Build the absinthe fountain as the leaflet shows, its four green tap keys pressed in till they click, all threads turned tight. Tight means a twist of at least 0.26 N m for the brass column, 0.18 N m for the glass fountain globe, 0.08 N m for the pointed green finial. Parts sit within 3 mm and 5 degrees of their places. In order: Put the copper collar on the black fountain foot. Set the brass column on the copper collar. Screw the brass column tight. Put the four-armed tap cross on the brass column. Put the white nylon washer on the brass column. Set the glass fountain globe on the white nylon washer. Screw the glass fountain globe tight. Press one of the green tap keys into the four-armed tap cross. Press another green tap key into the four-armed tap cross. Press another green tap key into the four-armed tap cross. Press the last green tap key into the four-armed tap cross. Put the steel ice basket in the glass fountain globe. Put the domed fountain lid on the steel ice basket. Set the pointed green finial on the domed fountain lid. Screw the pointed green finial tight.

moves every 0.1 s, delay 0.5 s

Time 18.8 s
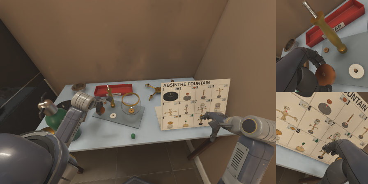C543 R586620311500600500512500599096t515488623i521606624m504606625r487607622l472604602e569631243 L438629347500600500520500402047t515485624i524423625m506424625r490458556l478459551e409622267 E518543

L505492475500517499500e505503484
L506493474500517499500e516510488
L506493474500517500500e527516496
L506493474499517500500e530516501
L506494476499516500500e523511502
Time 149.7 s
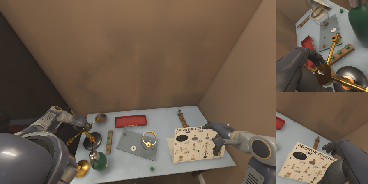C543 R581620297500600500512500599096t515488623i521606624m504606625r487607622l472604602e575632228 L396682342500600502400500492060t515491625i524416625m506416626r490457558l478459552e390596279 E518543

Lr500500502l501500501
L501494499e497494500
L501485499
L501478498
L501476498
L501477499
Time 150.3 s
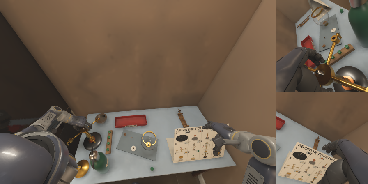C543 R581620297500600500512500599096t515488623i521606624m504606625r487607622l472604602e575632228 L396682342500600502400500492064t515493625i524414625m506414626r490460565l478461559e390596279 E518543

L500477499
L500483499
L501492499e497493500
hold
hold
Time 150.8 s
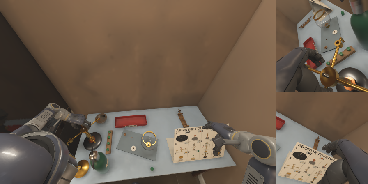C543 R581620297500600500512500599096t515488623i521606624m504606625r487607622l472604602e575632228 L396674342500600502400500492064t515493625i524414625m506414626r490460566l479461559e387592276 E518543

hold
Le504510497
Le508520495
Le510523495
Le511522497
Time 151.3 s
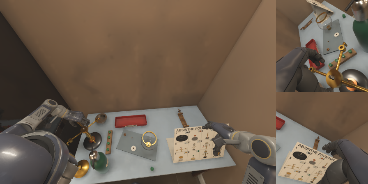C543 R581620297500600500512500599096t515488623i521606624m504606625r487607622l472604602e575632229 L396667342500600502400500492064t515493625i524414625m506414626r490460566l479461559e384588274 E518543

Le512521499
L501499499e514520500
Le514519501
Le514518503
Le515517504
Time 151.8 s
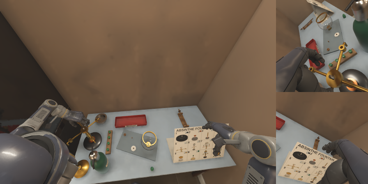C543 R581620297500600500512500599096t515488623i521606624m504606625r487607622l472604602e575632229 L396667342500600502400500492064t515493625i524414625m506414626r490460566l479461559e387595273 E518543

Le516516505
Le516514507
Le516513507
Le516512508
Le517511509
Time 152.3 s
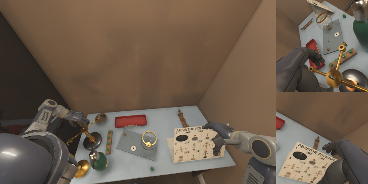C543 R581620297500600500512500599096t515488623i521606624m504606625r487607622l472604602e575632229 L396667342500600502400500492064t515493625i524414625m506414626r490460566l479461559e394606273 E518543

Le516509510
Le515508510
hold
hold
hold
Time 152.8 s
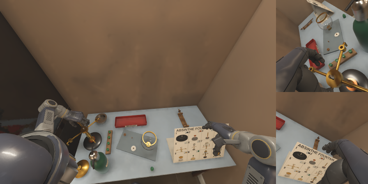C543 R581620297500600500512500599096t515488623i521606624m504606625r487607622l472604602e575632229 L396667342500600502400500492064t515493625i524414625m506414626r490460566l479461559e403614276 E518543

Lt500501500i500499500m500501499
Lt500505501i498494501m500512496
Lt500512500i495487500m499530481
Lt500516499i494485499m499536464
Lt500514498i494488498m500527461
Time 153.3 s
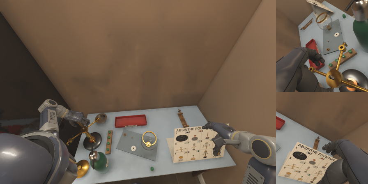C543 R581620297500600500512500599096t515488623i521606624m504606625r487607622l472604602e575632228 L396667342500600502400500492064t515493625i524414625m506414626r490460566l479461559e409618279 E518543

Li496494498m501512473
hold
Lm501502493
Lm500500495
L508497501500497500500t500492502i500508501m500500497
L523493506500493500500t500484502i500512501
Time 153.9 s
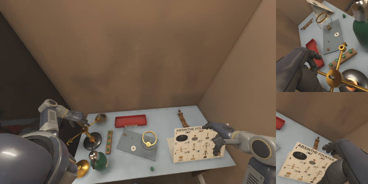C543 R581620297500600500512500599096t515488623i521606624m504606625r487607622l472604602e575632229 L396667342500600502400500492070t515509624i518396625m505453590r490460566l479461559e409618279 E518543

L537496511500489500500t500485500i500510500
L545503514500486500500t500490496i500505498
L549509515500485500500t500492491i500507489
L550511515500485500500t500489483i500511482
L549511515501485500500t501491494i500506496
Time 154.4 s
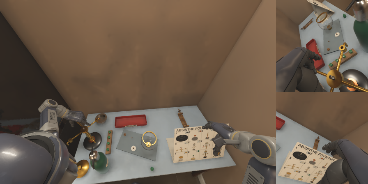C543 R581620297500600500512500599096t515488623i521606624m504606625r487607622l472604602e575632229 L398667343500600502400500490068t515511623i515400625m506456574r490460566l479461559e410618279 E518543

L548511515501484500500t500492498i501507499m500500497r500499498l500499498
L549510515500484499500t500499497i501501496m500500499r500499500l500499500
L549510515500485499500t499497497i500505495m500500499r500500499l500500499
L549511515501485500500t500491497i501508496m500500497r500500497l500500498
L549511515501485500500t500502497i500498496m500500501r500500501l500501501
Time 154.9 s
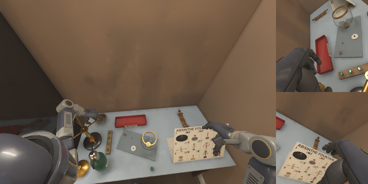C543 R581620297500600500512500599096t515488623i521606624m504606625r487607622l472604602e575632229 L422669351499600501406500465036t516489616i515419616m506456574r490460566l479461559e423628275 E518543

L548511515500485500500t500502500i500498499r500500501l500500501
L548511515500485500500t500506498i499494498m500500503r500500502l500500502
L549511516501484500500
L549511516501484499500
L547512514500484499500
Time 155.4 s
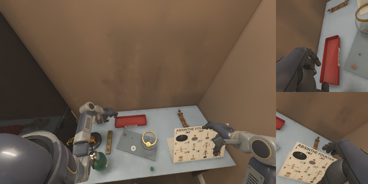C543 R581620297500600500512500599096t515488623i521606624m504606625r487607622l472604602e575632229 L449676360499600500421500439024t515480610i516426611m506456572r490460564l479461558e435633271 E518543

L545514510500483500500
L540518501501483500500
L531522490501484500500
L519526477500485500500
L507527468500488500500
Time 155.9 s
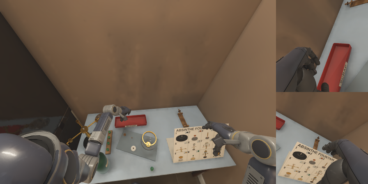C543 R581620297500600500512500599096t515488623i521606624m504606625r487607622l472604602e575632229 L476682369500600500442500419030t516484607i516422608m506457574r490460566l478461560e441633274 E518543

L498526463500490500500
L493525462500491500500
L491525462500492500500
L491525461500492500500
L492525461500492500500
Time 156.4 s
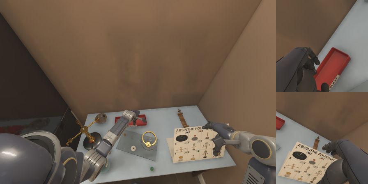C543 R581620297500600500512500599096t515488623i521606624m504606625r487607622l472604602e574632228 L496694366500600500469500405030t516484607i516422607m506457574r490460566l478461560e448633274 E518543

L492525462500492500500
L492525462500492500500
L492525462500492500500
L494519470500494500500
L497508486
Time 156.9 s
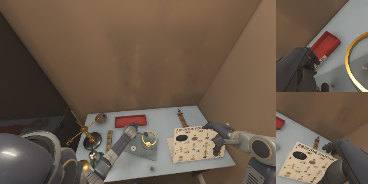C543 R581620297500600500512500599096t515488623i521606624m504606625r487607622l472604602e575632229 L493707348500600500484500401030t516484607i516422607m506457574r490460566l478461560e449636255 E518543

hold
L499500500
hold
L498508500
L497522500
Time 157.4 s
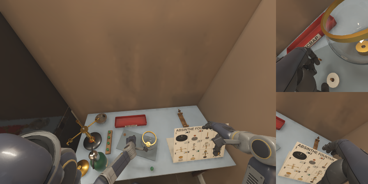C543 R581620297500600500512500599096t515488623i521606624m504606625r487607622l472604602e575632229 L489721326500600500500500400030t516484607i516422607m506457574r490460566l478461560e448635242 E518543

L498529501
L499528501
L499522500
L499514499
L499507499
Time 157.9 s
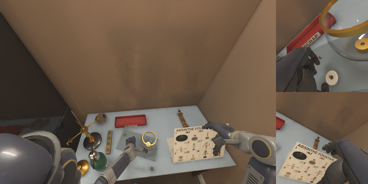C543 R581620297500600500512500599096t515488623i521606624m504606625r487607622l472604602e575632229 L488723326500600499501499400030t516484607i516422607m506457574r490460566l478461560e448635242 E518543

hold
hold
Lt500501500
hold
Lt501496499i501505500
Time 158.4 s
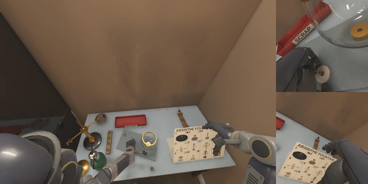C543 R581620297500600500512500599096t515488623i521606624m504606625r487607622l472604602e575632229 L488737326500600500500500400030t516484607i516422607m506457574r490460566l478461560e448636253 E518543

hold
Lt501495499i501505500
Lt500496500i500505500
Li500505500
Lt500501500i500501500
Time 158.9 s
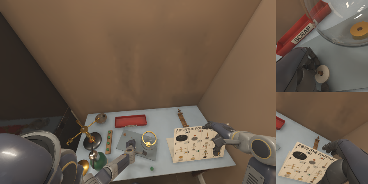C543 R581620297500600500512500599096t515488623i521606624m504606625r487607622l472604602e575632229 L488737326500600500500500400030t516484607i516422607m506457574r490460566l478461560e448636254 E518543

Lt500499499i500502499m500500498r500500498l501500498
Lt500498499i500503499m500500497r500500497
Lt500496499i500504499m500500497l501500497
Li501505499m500500497r500500497
Lm500500497r500500497l500500498
Lm500500497r500500497l500500498
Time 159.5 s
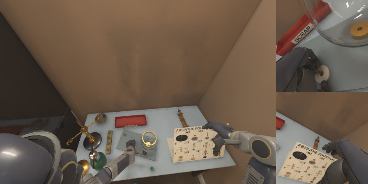C543 R581620297500600500512500599096t515488623i521606624m504606625r487607622l472604602e575632229 L488737326500600500500500400022t516480607i517428608m506457574r490460566l478461560e448636254 E518543

Lm500500497r500500497l500500498
L500498499
L500494499m500500497r499499498l500499498
L499488500
L499484500
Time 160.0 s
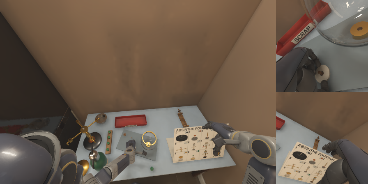C543 R581620297500600500512500599096t515488623i521606624m504606625r487607622l472604602e575632229 L488737326500600500500500400022t517479606i517428608m506456570r490460561l479461556e448636254 E518543

L499481499t500496499m500499499r500498499l500499499
L498477500501499500500
L497472501
L494466503500498500500
L490461506e505496481
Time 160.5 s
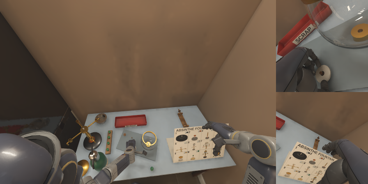C543 R581620297500600500512500599096t515488623i521606624m504606625r487607622l472604602e575632229 L488734326500600500500500400021t517478606i517429608m506456565r490459558l478460553e448636251 E518543

L484458510500498500500
L479458515500498500500
L473461518500498500500
L468466521
L465471524500498501500
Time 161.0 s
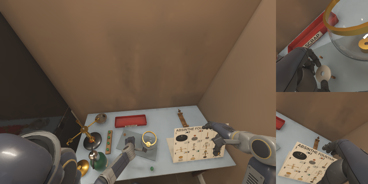C543 R581620297500600500512500599096t515488623i521606624m504606625r487607622l472604602e575632229 L486720327500600500502500400021t517478606i517429608m506455564r490457557l478459552e448635241 E518543

L463475525500498501500
L461478524500498500500
L458479522500498500500
L456478518500498500500
L455477513500498500500
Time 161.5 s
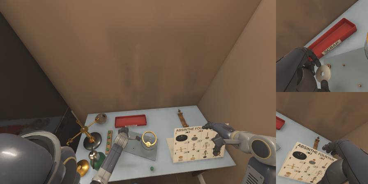C543 R581620297500600500512500599096t515488623i521606624m504606625r487607622l472604602e575632229 L474698336500600500506500400021t517478606i517429608m506455564r490457557l478459552e450634236 E518543

L455478508500498501500
L454478504500498501500
L453478499500498500500
L453479494500498500500
L454479491500498500500
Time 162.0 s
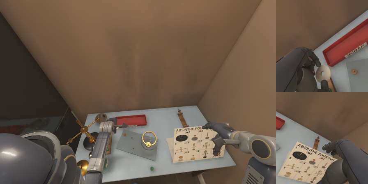C543 R581620297500600500512500599096t515488623i521606624m504606625r487607622l472604602e575632229 L454687348500600500510500400021t517478606i517429608m506455564r490457557l478459552e452635245 E518543

L455480488500498500500
L454480487500498501500
L457483487500498501500
L461486488500498500500
L469494490
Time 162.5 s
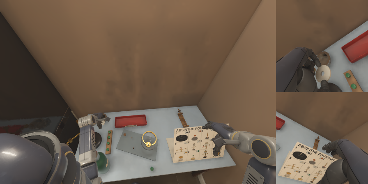C543 R581620297500600500512500599096t515488623i521606624m504606625r487607622l472604602e575632229 L426674351500600500514500401021t517478606i517429608m506455564r490457557l478459552e452636252 E518543

L478504493500499500500
L488508495
hold
L499500499
L500499499
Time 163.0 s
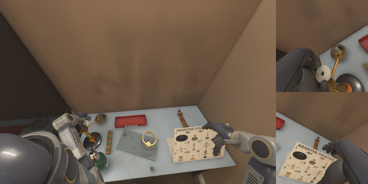C543 R581620297500600500512500599096t515488623i521606624m504606625r487607622l472604602e575632229 L402664345500600500518500402021t517478606i517429608m506455564r490457557l478459552e449636261 E518543

hold
L500509499500500499500
L499525499501500497500
L499527498
L500513498501500499500
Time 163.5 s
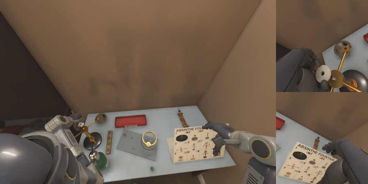C543 R581620297500600500512500599096t515488623i521606624m504606625r487607622l472604602e575632229 L396666343500600500518500402021t517478606i517429608m506455564r490457557l478459552e448636263 E518543

hold
hold
L500502499
L500505499
L500505499
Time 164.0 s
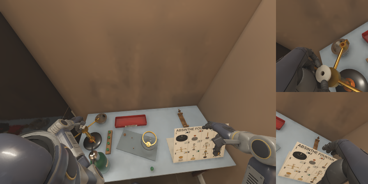C543 R581620297500600500512500599096t515488623i521606624m504606625r487607622l472604602e575632229 L396674343503600501518500402021t517478606i517429608m506455564r490457557l478459552e449636262 E518543

L501504499
L501503499
L500502499
L500501499
hold
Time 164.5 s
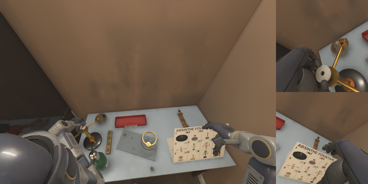C543 R581620297500600500512500599096t515488623i521606624m504606625r487607622l472604602e575632229 L395676343503600501519501402021t517478606i517429608m506455564r490457557l478459552e449636261 E518543

hold
L500505499
L500510499
L500510499
L500507499
hold
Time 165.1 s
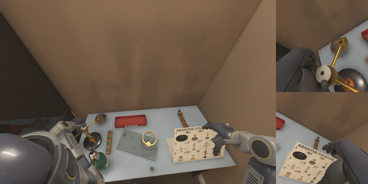C543 R581620297500600500512500599096t515488623i521606624m504606625r487607622l472604602e575632229 L396678343503600501518501402021t517478606i517429608m506455564r490457557l478459552e449636261 E518543

hold
hold
hold
L499500499
L499501499
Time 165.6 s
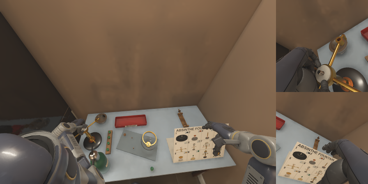C543 R581620297500600500512500599096t515488623i521606624m504606625r487607622l472604602e575632229 L396682343503600501518500402021t517478606i517429608m506455564r490457557l478459552e449636261 E518543

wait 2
Lt500499499i500503499
Lt500501500i500501500
Lt500502500i500498500
L500498499t500503500i500497500
L500487499t498504500i500495500
L500475499t499505501i499494500m500501503r500500502l500500502
L500469499m500501506r500500504l500500503
L500471499m500500506r500500504l501502505
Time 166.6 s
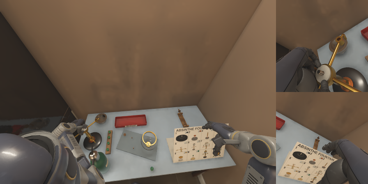C543 R581620297500600500512500599096t515488623i521606624m504606625r487607622l472604602e575632229 L395682343503600501518501402021t517478606i517429608m506455564r490457557l478459552e449636261 E518543

L500482499m500500506r500502505
Lm500500504l500500502
Lr500502503l500500502
Lm500500501r500500502
Lm500500501
